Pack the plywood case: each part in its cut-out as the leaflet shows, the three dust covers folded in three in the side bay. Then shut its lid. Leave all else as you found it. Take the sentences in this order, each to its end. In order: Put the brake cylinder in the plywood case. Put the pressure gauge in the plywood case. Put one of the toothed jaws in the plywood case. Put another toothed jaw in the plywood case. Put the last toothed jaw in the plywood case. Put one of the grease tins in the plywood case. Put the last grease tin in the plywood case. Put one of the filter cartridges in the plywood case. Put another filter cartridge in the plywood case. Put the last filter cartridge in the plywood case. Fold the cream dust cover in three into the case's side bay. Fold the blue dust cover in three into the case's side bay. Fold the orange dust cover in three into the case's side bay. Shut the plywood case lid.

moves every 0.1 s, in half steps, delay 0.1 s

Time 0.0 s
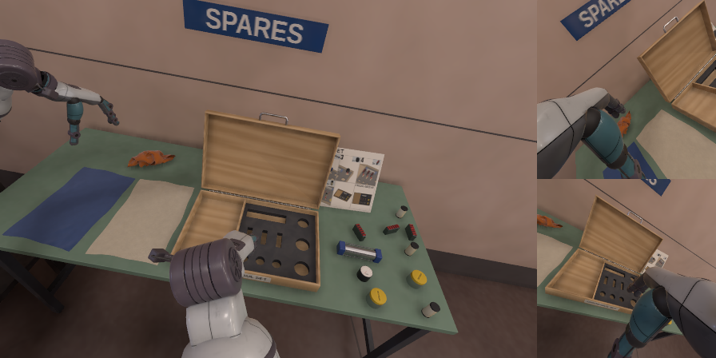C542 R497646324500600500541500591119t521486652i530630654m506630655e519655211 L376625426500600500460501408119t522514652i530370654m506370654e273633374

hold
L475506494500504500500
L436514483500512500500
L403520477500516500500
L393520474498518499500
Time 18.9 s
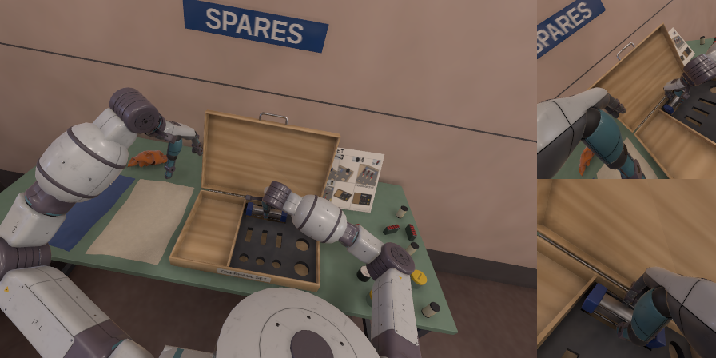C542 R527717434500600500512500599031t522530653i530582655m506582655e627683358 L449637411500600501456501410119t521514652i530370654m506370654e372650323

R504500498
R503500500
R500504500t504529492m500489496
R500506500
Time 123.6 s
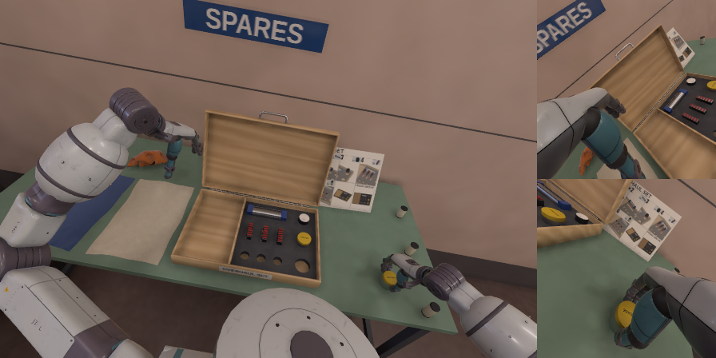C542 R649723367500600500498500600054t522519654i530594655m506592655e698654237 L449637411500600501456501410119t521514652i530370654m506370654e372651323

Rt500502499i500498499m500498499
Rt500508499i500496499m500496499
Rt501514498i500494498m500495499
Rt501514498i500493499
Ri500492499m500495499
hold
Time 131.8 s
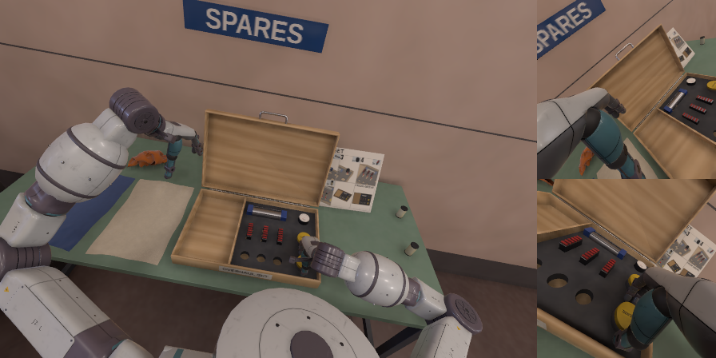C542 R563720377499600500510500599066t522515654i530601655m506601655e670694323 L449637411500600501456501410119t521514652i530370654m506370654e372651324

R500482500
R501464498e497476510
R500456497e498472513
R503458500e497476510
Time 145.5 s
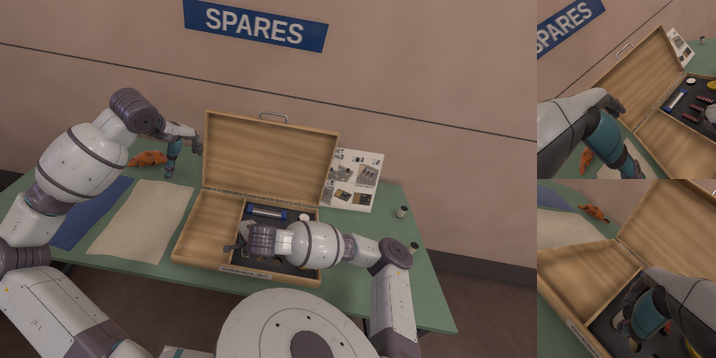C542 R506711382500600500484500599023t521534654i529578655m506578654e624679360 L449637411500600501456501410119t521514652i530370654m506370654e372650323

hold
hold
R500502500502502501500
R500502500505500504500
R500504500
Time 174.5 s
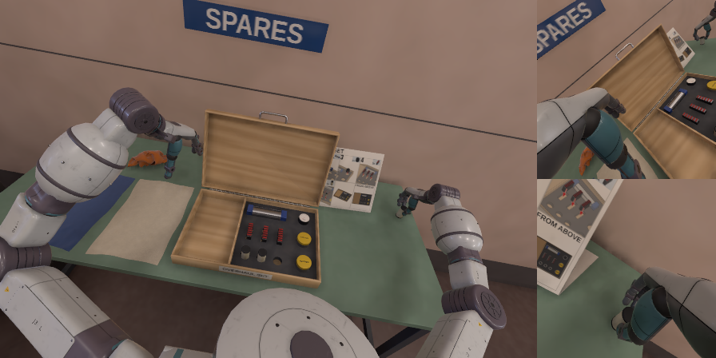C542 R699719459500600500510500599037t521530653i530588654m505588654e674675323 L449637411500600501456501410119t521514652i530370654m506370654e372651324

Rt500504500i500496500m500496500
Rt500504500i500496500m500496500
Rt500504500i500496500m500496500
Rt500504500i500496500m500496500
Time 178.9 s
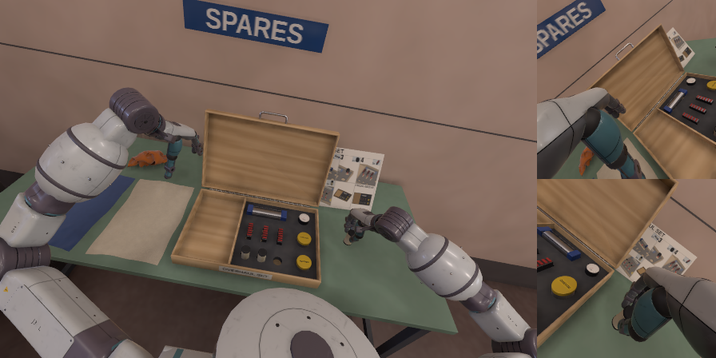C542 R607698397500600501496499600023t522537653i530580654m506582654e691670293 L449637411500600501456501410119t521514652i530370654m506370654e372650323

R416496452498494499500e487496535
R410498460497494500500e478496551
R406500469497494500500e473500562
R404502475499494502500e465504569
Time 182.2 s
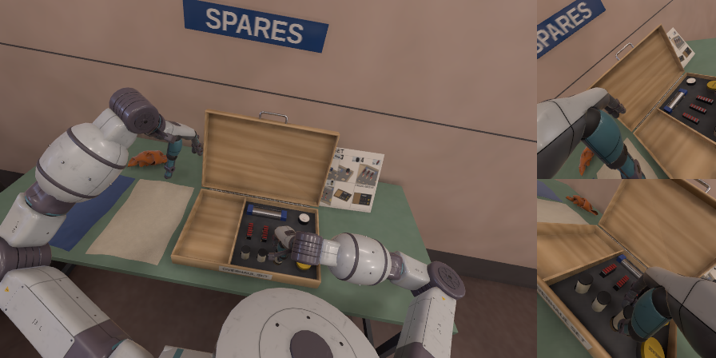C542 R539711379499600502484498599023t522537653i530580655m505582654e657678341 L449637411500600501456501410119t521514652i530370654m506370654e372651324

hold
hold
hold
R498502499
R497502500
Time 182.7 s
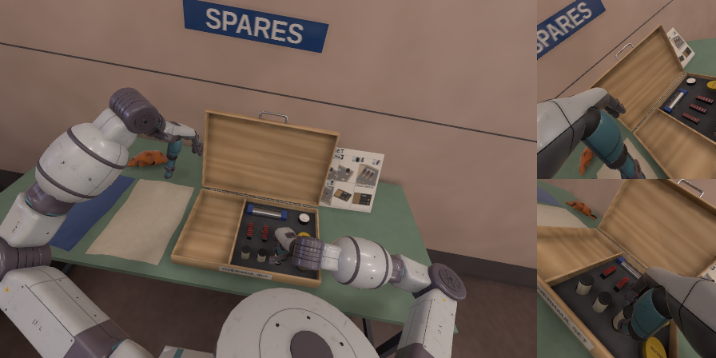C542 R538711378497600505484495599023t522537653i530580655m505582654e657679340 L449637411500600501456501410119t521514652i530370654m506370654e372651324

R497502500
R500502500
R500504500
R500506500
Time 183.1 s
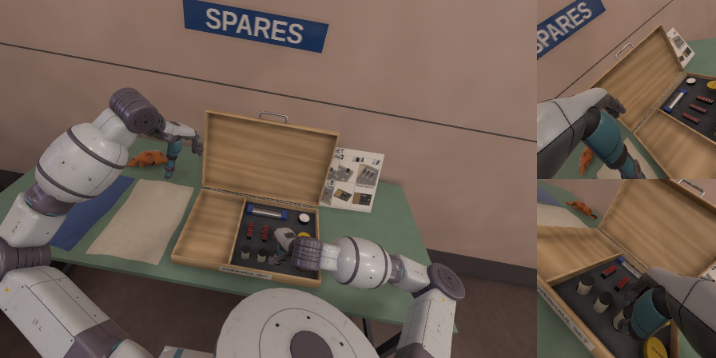C542 R538711378497600505485495599023t522537653i530580655m505582654e657680340 L449637411500600501456501410119t521514652i530370654m506370654e372651324

R500506500
R500506500
R500506500t500506499i499496499
R500506500m501496499
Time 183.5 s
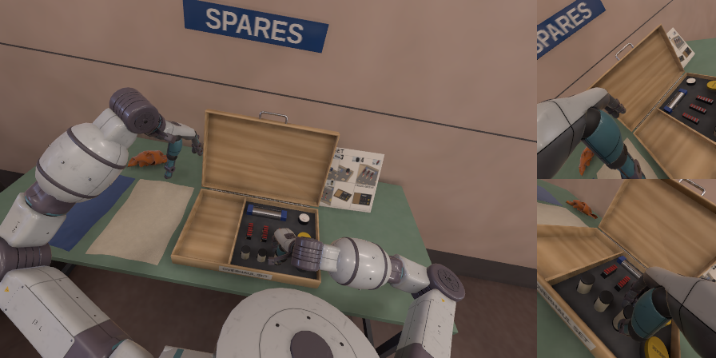C542 R538712378497600505485495599023t522537653i530580655m505582654e657680340 L449637411500600501456501410119t521514652i530370654m506370654e372651324

hold
hold
hold
R500504500
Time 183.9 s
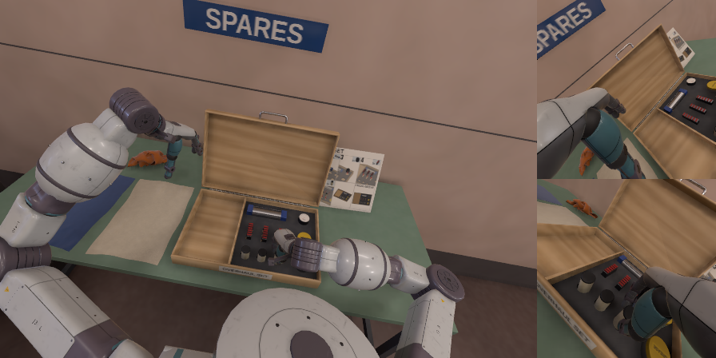C542 R538713378497600505485495599023t521537653i530580654m506582654e657681340 L449637411500600501456501410119t521514652i530370654m506370654e372651324

R500510500e501498498
R500512500
R500510500
R500510500
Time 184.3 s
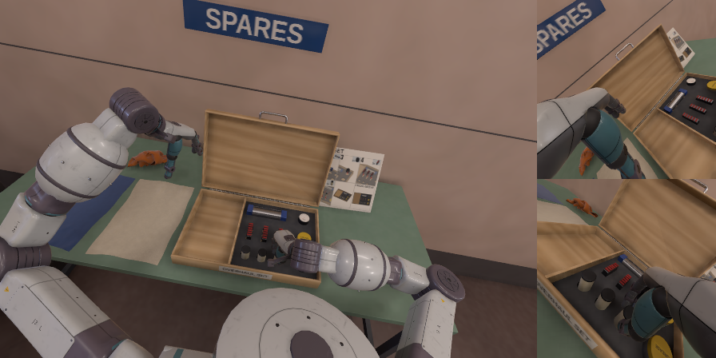C542 R538715378497600505485495599023t521537653i530580654m506582654e657681339 L449637411500600501456501410119t521514652i530370654m506370654e372651324

R500508500
R500506500
hold
hold
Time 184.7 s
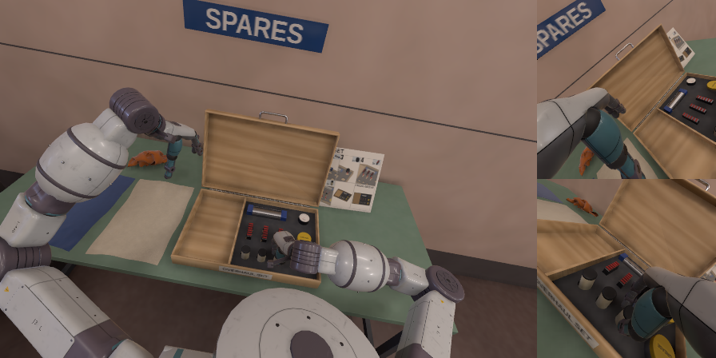C542 R538716378497600505485495599023t521537653i530580654m506582654e657682339 L449637411500600501456501410119t521514652i530370654m506370654e372651324

Rt500505499i500497499m500498499
Rt500502500i500499500m500499500
Rt500499500i500501500m500501500
hold
Rt500499500i500501500m500501500
Rt500499500i500501500m500501500
Rt500497500i500504500m500503500
Rt500492500i500507500m500507500
Rt500491500i500508500m500508500
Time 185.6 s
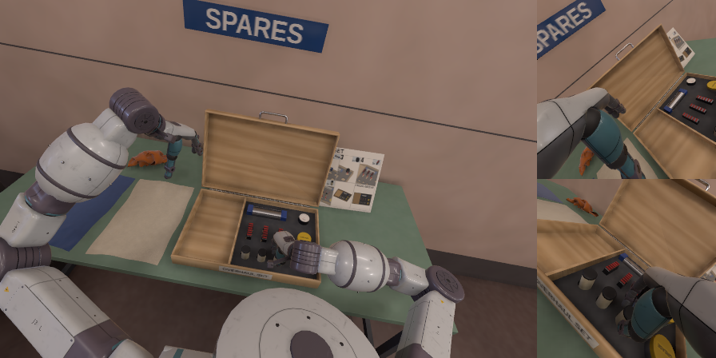C542 R538716378497600505485495599028t521534653i530582655m506584654e657682339 L449637411500600501456501410119t521514652i530370654m506370654e372651324

Rm500505500
Rm500501500
hold
hold
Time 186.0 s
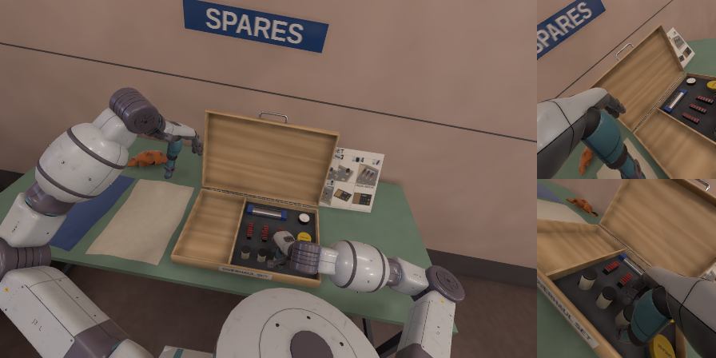C542 R538716378497600505485495599044t521525653i530590655m506591654e658682339 L449637411500600501456501410119t521514652i530370654m506370654e372651324

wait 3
R500482500498500499500
R500462500495500496500
R499452502494500495500
R500450503494500495500
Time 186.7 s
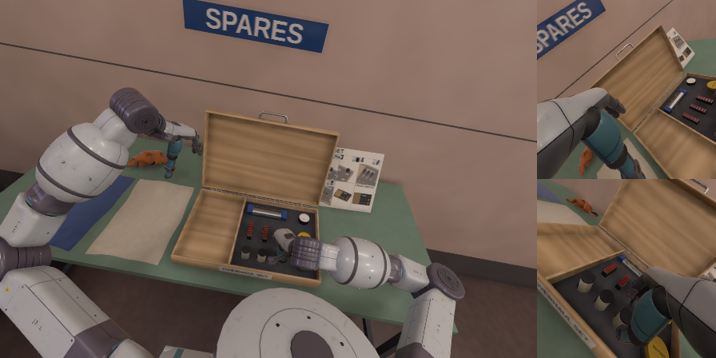C542 R538711378499600503485497599044t521525653i530590655m506591654e657680340 L449637411500600501456501410119t521514652i530370654m506370654e372651324

R513440507e502456504
R527428514e519450491
R534422517e519452487
R533422516e519458487
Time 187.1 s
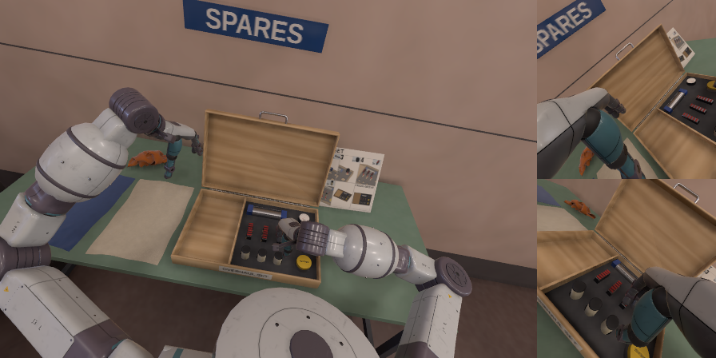C542 R542696380500600501484500599044t521525653i530590655m506591654e658669340 L449637411500600501456501410119t521514652i530370654m506370654e372651323

R532420518e517458487
R529426518e513464489
R519454508e507478493
Re501492498
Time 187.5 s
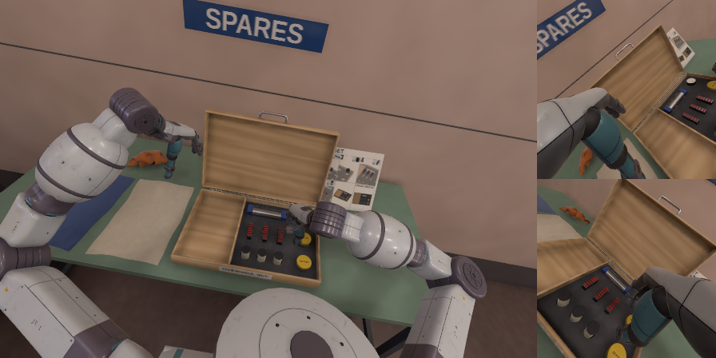C542 R548682384500600501484499599044t521525653i530590655m506591654e661663338 L449637411500600501456501410119t521514652i530370654m506370654e372651323

hold
R499502502
hold
hold
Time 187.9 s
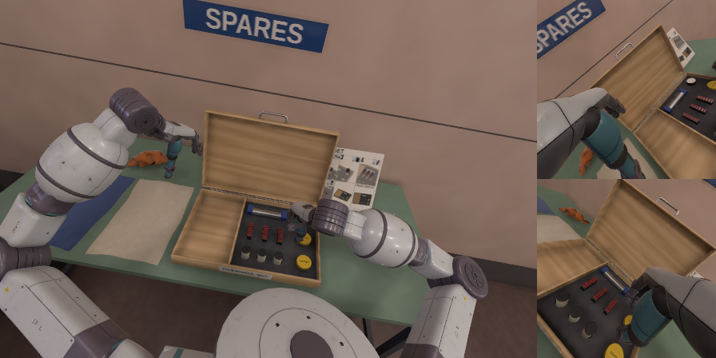C542 R548682384500600500484500599044t521525653i530590655m506591654e661662338 L449637411500600501456501410119t521514652i530370654m506370654e372651324

R495490506500484500500
R489480512500470500500
R485476514500464500500
R485476514500462500500
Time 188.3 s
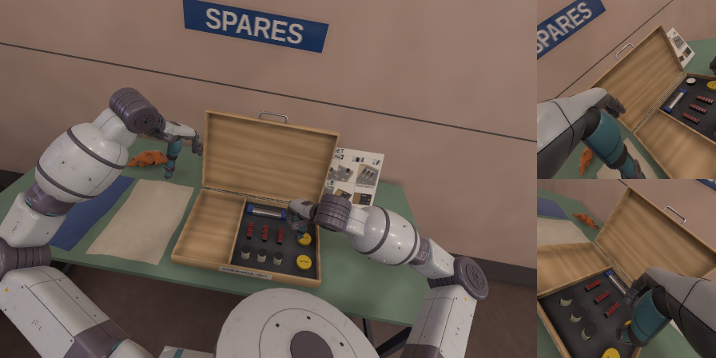C542 R546678386501600500468500595044t521525653i530590655m506591654e661662338 L449637411500600501456501410119t521514652i530370654m506370654e372651323

R485476514499462502500e501498498
R487476515499462502500
R488476513500464503500
R486478512500464503500
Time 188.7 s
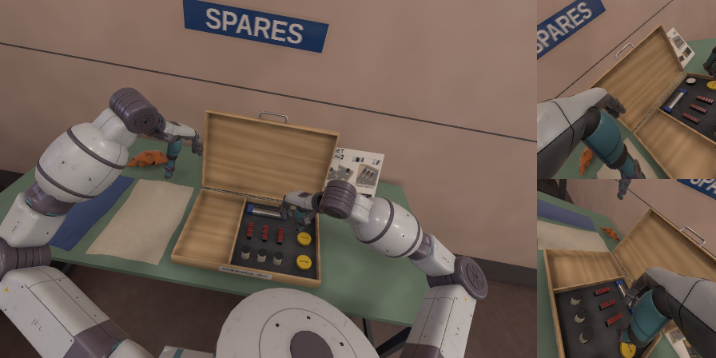C542 R543674388501600500446500584044t521525653i530590655m506591654e661662338 L449637411500600501456501410119t521514652i530370654m506370654e372651324

R485476514500462500500
R485476514500462500500
R485476514500464500500
R488478513499466502500e481500516
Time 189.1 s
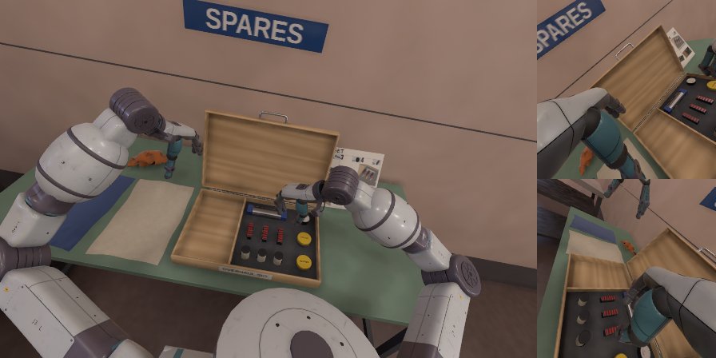C542 R540669391500600501425500566044t521525653i530590655m506591654e658663341 L449637411500600501456501410119t521514652i530370654m506370654e372651323

R491486509499478502500e489494509
Re495498504
hold
hold
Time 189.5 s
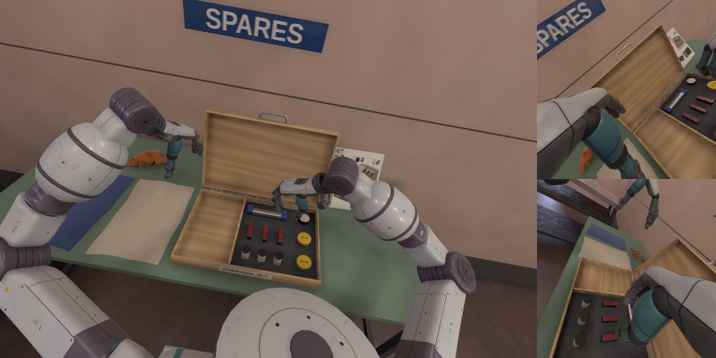C542 R539666392500600500417500556044t521525653i530590655m506591654e656662343 L449637411500600501456501410119t521514652i530370654m506370654e372650323

L500498500
R500494500e496502502 L500492500e503502507
R500482500e488504506 L501480498e508502513
R500468497501500498500e483498507 L500470497e512498518
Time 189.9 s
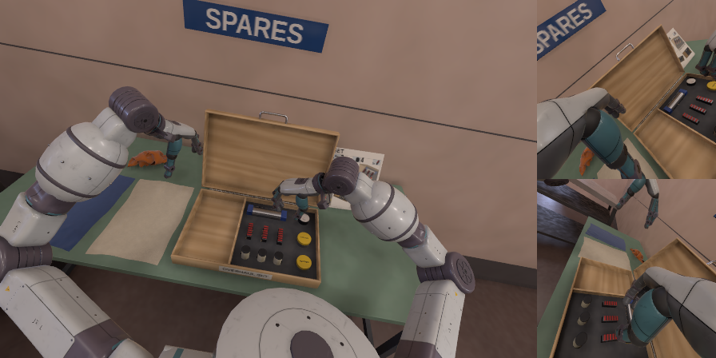C542 R539665392499600500417499556044t521525653i530590655m506591654e655663343 L449635411500600502456502410119t521514652i530370654m506370654e373651325

R500458497e482488504 L498458499e514488518
R498448499e482476504 L498450499e516478519
R500446500e482470504 L501444498502500501500e518474520
R500452500e487470501 L501450498e514472515
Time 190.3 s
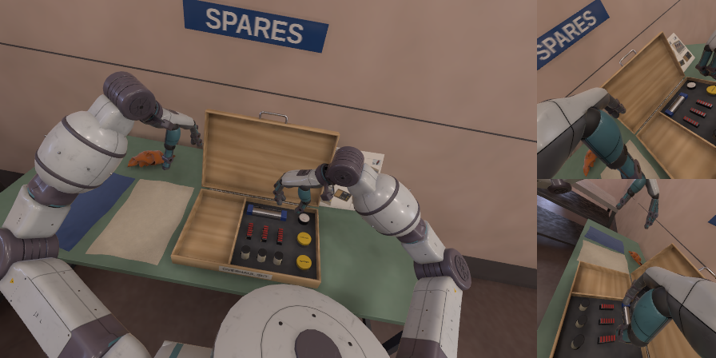C542 R539656392500600501417500556044t521525653i530590655m506591654e652660344 L448626410500600502456502410119t521514652i530370654m506370654e375648328

R500452500e490468500 L502454501e512468511
R500460500e491470499 L499460502e510470507
R500458500e491468499 L500458500e510468507
R500454500e491464499 L500454500e511466508
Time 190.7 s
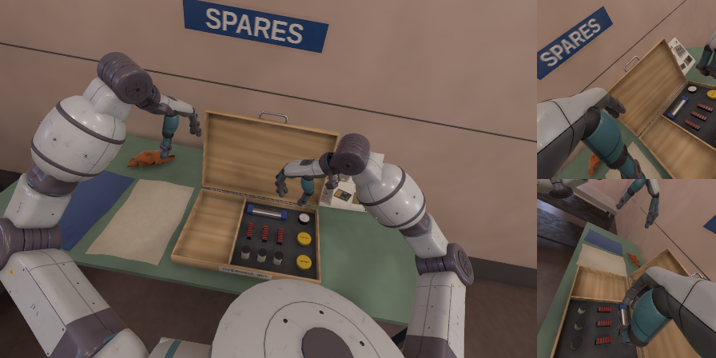C542 R539645392500600501417500556044t521525653i530590655m506591654e649652344 L449615410500600502456502410119t521514652i530370654m506370654e378640331

R500452500e491464499 L500452500e511464508
R500454500e492464497 L500454500e508464506
R500454500e492462497 L500454500e508464506
R500456500e494464495 L500456500e509464504
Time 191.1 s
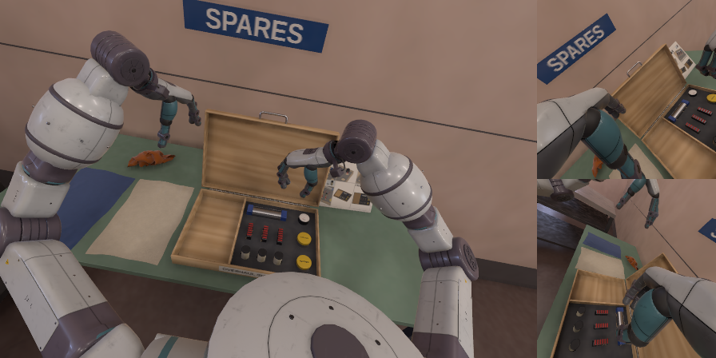C542 R539636392500600501417500556044t521525653i530590655m506591654e647646344 L448606410500600502456502410119t521514652i530370654m506370654e380635332

R500456500e492464497 L500456500e509464504
R500458500e492464497 L500456500e509466504
R500460500e492468497 L503460500e511470505
R499464502e491472496 L502464501e511472505
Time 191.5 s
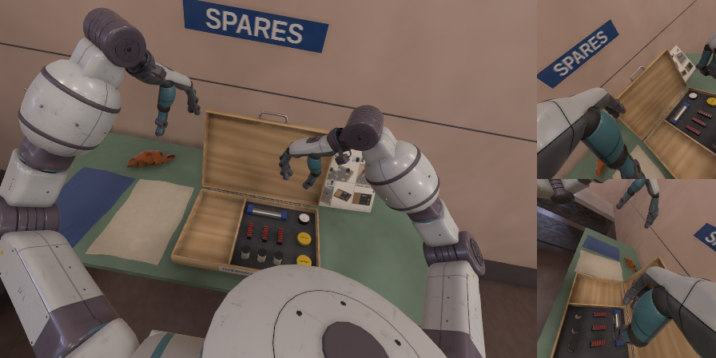C542 R539626392500600500417500556044t521525653i530590655m506591654e646638343 L448596410500600502456502410119t521514652i530370654m506370654e382627333

R499470502e492474494 L500470503e509474501
R499480502e494482491 L500482503e506480499
R500496503e494500495 L500496503497500500500e508496503
L500502503e506504505
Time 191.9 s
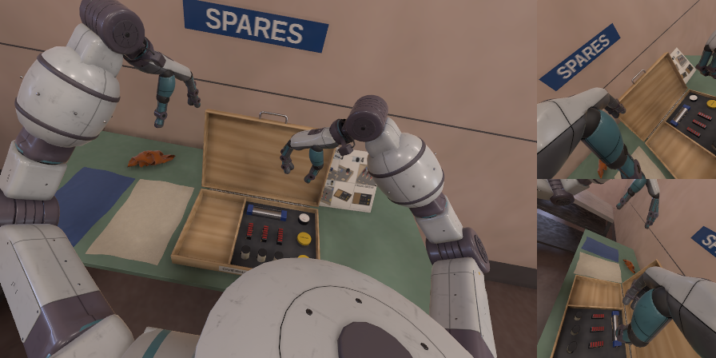C542 R539621392500600501417500556044t521525653i530590655m506591654e644633342 L449591410500600502456502410119t521514652i530370654m506370654e384622334

Le505506506
R500496500500500500500
hold
hold
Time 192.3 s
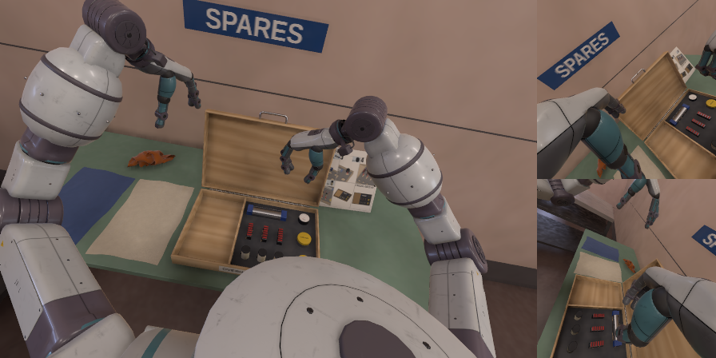C542 R539622393500600500417500556044t521525653i530590655m506591654e644634342 L449592411500600501456501410119t521514652i530370654m506370654e385623335

hold
B500502499
B499505498
R499498502 B499507498
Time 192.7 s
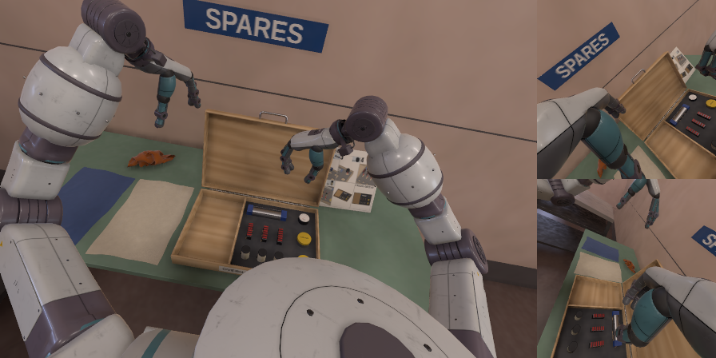C542 R539622392500600500417500556044t521525653i530590655m506591654e643634341 L449592411500600501456501410119t521514652i530370654m506370654e384622335

B498509497
B498510497
B498512496
B498514495
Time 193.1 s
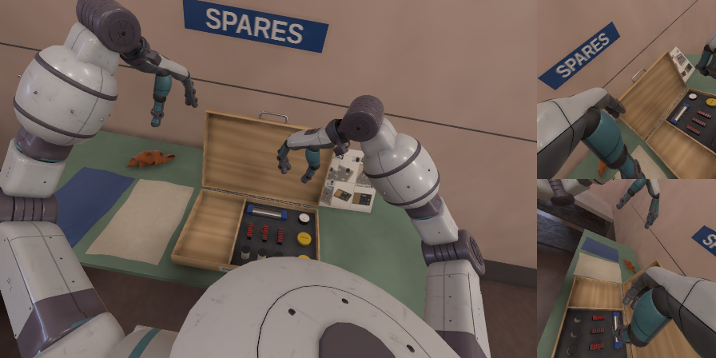C542 R536622392500600500418500557044t521525653i530590655m506591654e641634340 L446592411500600501456501410119t521514652i530370654m506370654e382622336

B497517494
B497519493
B497520493
B496521493
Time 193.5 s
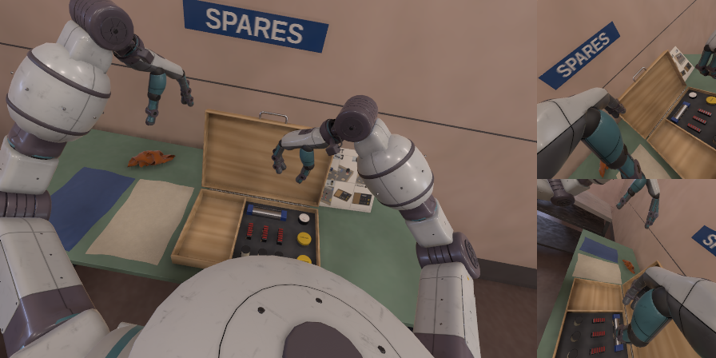C542 R532622391500600500419500558044t521525653i530590655m506591654e636634338 L442592412500600501454501411119t521514652i530370654m506370654e377622338

B496523492
B496525491
B496527491
B495529491
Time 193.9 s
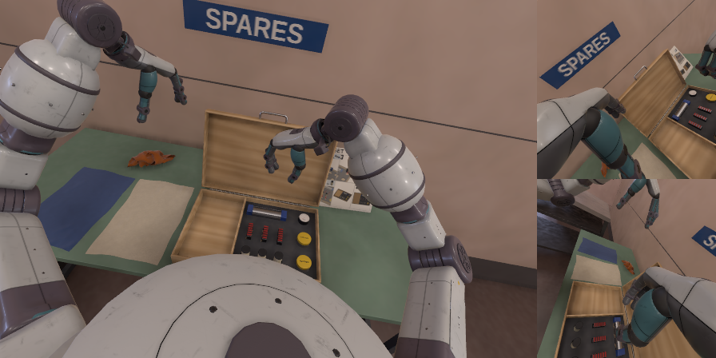C542 R526622391500600500420500560044t521525653i530590655m506591654e628634335 L437591414500600501452501412119t521514652i530370654m506370654e369622341

B495530490
B495531489
B494532488
B494534488
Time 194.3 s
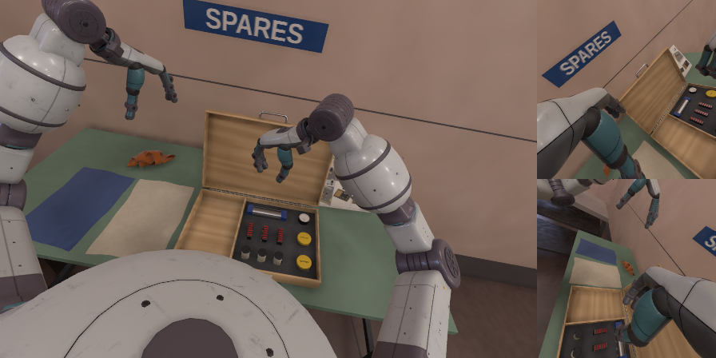C542 R517622390500600500422500562044t521525653i530590655m506591654e619634331 L429592416500600501449501414119t521514652i530370654m506370654e360622345

B494535488
B494536488
B494537487
B494538487
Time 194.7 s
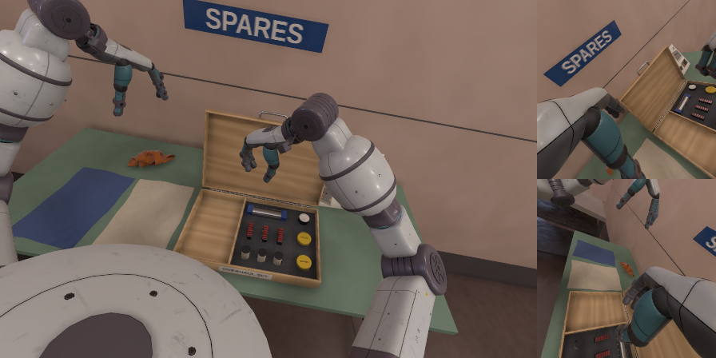C542 R507622389500600500425500566044t521525653i530590655m506591654e604634326 L419592419500600501446501416119t521514652i530370654m506370654e346622351

L500500500 B494539487
B494540487
B493541486
B493541486
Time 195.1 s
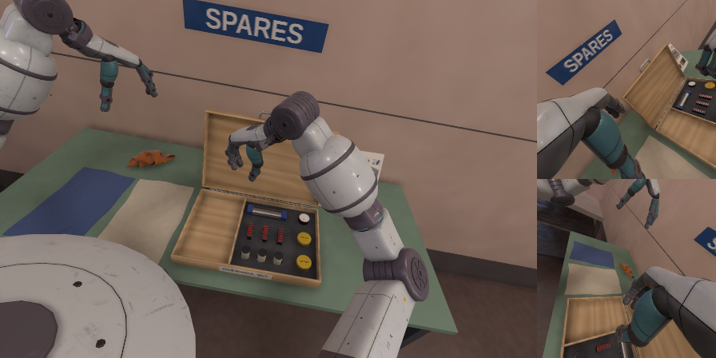C542 R496622389500600500427500569044t521525653i530590655m506591654e591634322 L410592422500600501442501418119t521514652i530370654m506370654e334622357

B493541486
B493541486
B493542485
B494542485
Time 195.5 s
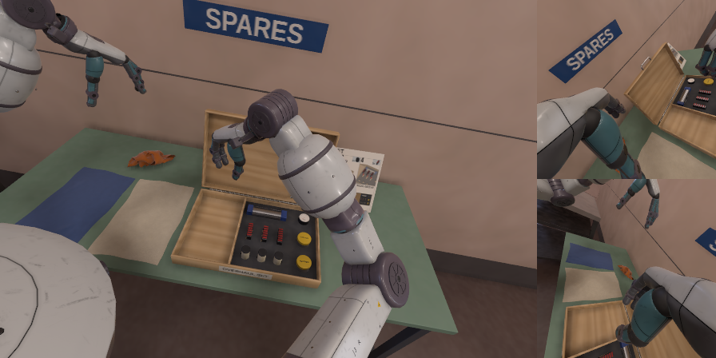C542 R485622389500600500430500572044t521525653i530590655m506591654e577634319 L400592426500600501439501421119t521514652i530370654m506370654e322622364

B494542485
B493542486
B493542486
B493542486
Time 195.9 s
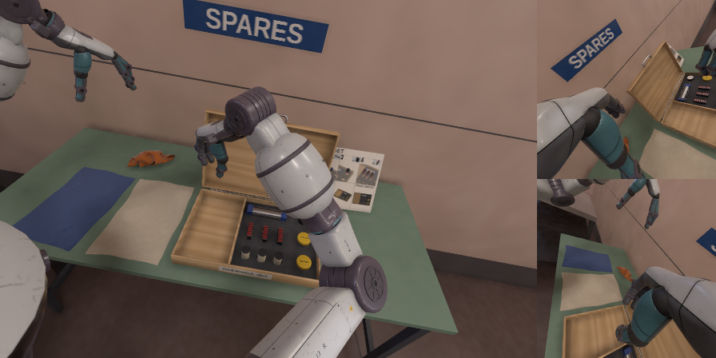C542 R474622390500600500433500574044t521525653i530590655m506591654e563634316 L391592430500600501436501423119t521514652i530370654m506370654e310622372

B493542486
B493541486
B494540486
B494540486
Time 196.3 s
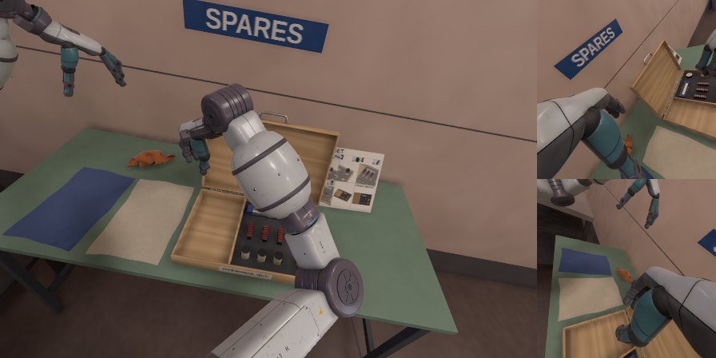C542 R464621391500600500436500577044t521525653i530590655m506591654e552634314 L382592434500600501433501426119t521514652i530370654m506370654e301622378

B494539486
B493538487
B494537487
B494537487
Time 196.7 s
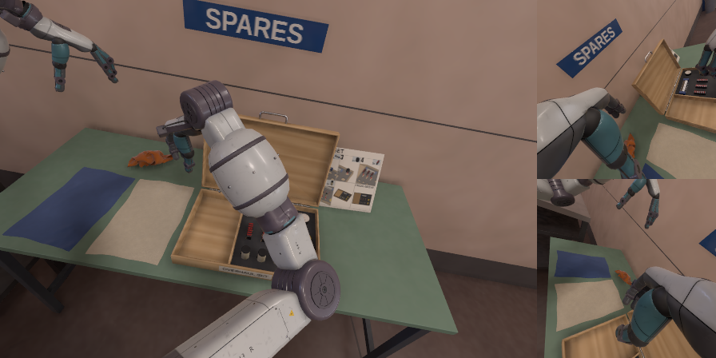C542 R452622393500600500440500580044t521525653i530590655m506591654e535634311 L373592440500600501430501429119t521514652i530370654m506370654e288622388

B494536488
B494534489
B495533489
B495532489
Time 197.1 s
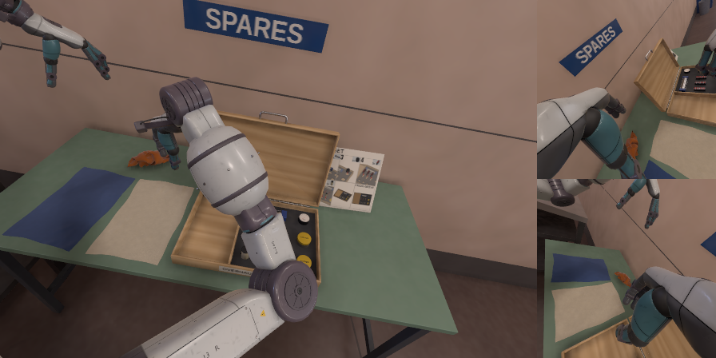C542 R444622395500600500442500581044t521525653i530590655m506591654e526634311 L366592444500600501428501431119t521514652i530370654m506370654e281622394

B495530489
B495528490
B495527491
B496526491
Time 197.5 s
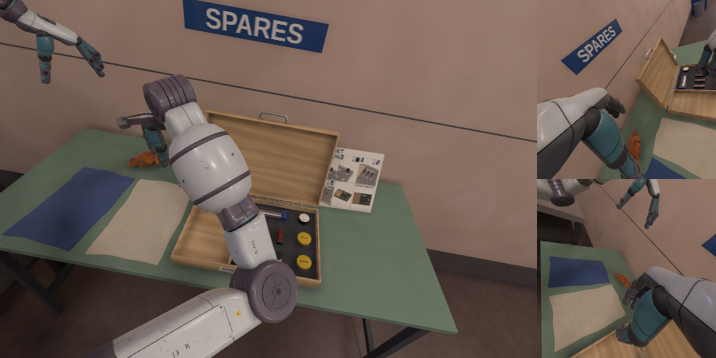C542 R436622397500600500445500583044t521525653i530590655m506591654e513634310 L359592448500600501425501434119t521514652i530370654m506370654e271622402

B496524492
B496522492
B496520493
B497519493
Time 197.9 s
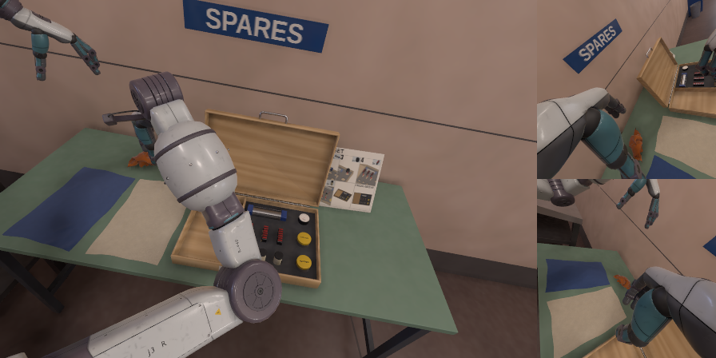C542 R430622398500600500447500585044t521525653i530590655m506591654e507634310 L355592451500600501424501435119t521514652i530370654m506370654e267622406

B498517494
B498515495
B498513496
B498511496
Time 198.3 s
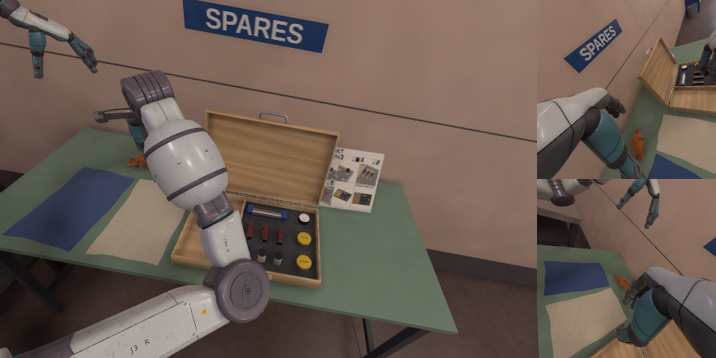C542 R426622400500600500448500585044t521525653i530590655m506591654e500634310 L352592454500600501423501437119t521514652i530370654m506370654e262622412

B498509497
B498507498
B499505499
hold
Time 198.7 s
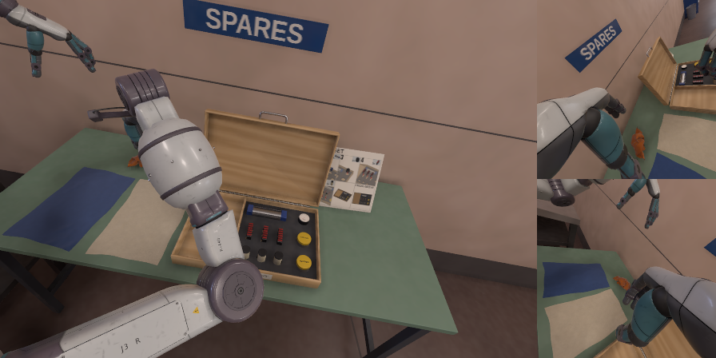C542 R424621400500600500449500586044t521525653i530590655m506591654e498634310 L350592455500600501422501437119t521514652i530370654m506370654e260622413

hold
hold
hold
hold
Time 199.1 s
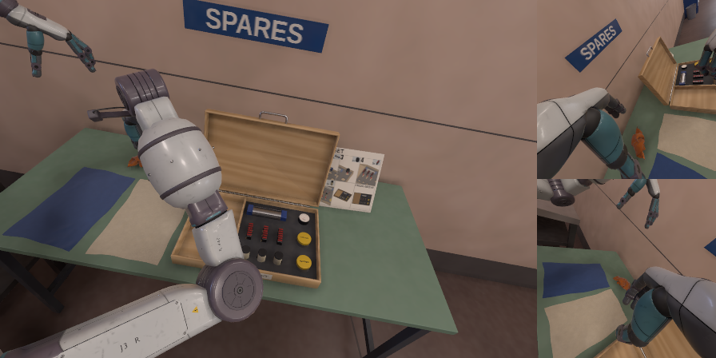C542 R424622400500600500449500586044t521525653i530590655m506591654e497634310 L350592455500600501422501437119t521514652i530370654m506370654e260622413

hold
hold
hold
hold
R502526514500506500500t500499500i500502500m500501500 L510538497500492500500t500498501i500502501m500502500e466500485
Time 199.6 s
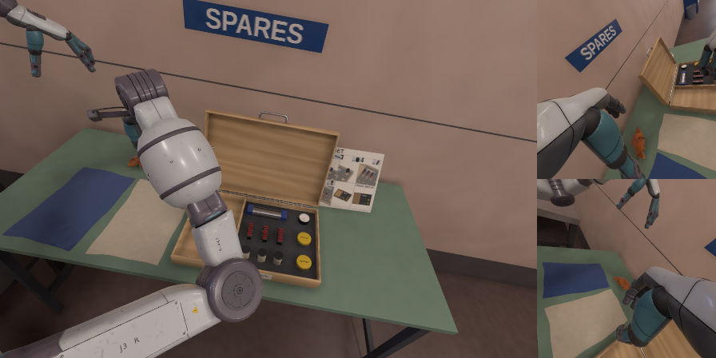C542 R424622400500600500449500586044t521525653i530590655m506591654e497634310 L350592455500600501422501437119t521514652i530370654m506370654e260622413

R503552530500510500500 L516578495500486500500t500495501i500506501m500506500e446512476
R503566537500512500500i500501500 L517598493500482500500t500492501i500509501m500509500
R505562538502514501500 L519598494501482498500t500490501i500509500m500511500
R507562537502514501500 L520596492501482498500t500489500i500509500m500511500
